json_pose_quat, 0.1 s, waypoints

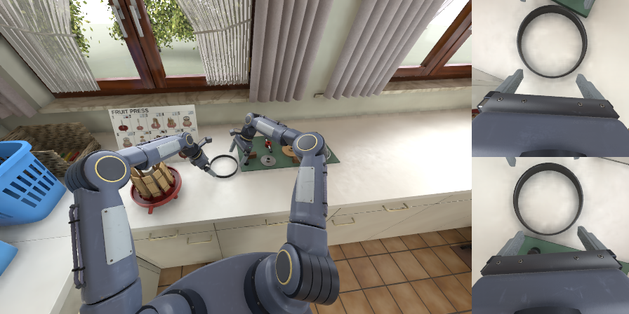R 619 -200 44, -7 42 -91, 99 16 0, 110. L 594 -51 44, 6 -42 -91, -99 -16 0, 110. Base. Head -17 46. Camera 52 -25 663, 66 -20 -72, -29 -96 0
{"right": {"position": [0.619, -0.200, 0.044], "rotation": [0.165, -0.632, -0.744, -0.140], "gripper": 0.110}, "left": {"position": [0.594, -0.051, 0.044], "rotation": [0.141, 0.744, -0.633, 0.163], "gripper": 0.110}, "base": [0.000, 0.000, 0.000], "head": [-0.296, 0.804]}

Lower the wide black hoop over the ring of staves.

{"right": {"position": [0.620, -0.198, 0.022], "rotation": [0.163, -0.638, -0.739, -0.141]}, "left": {"position": [0.595, -0.053, 0.021], "rotation": [0.138, 0.742, -0.637, 0.158]}, "base": [0.000, 0.000, -0.001], "head": [-0.299, 0.804]}
